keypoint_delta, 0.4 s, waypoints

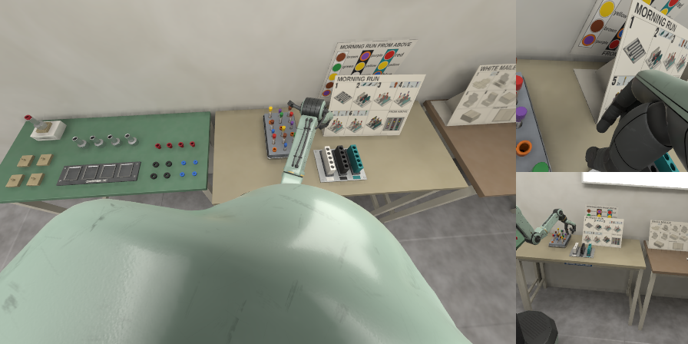R 257 712 573, -2 100 2, 73 0 69, 12, tips 20 34 148, 21 78 149, 8 53 89, -13 48 79. Base. Camera 853, 0 90 43, 100 0 0

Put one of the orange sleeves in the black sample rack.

R424498540508501485501501503t500498500i500502500m500500501r500500501
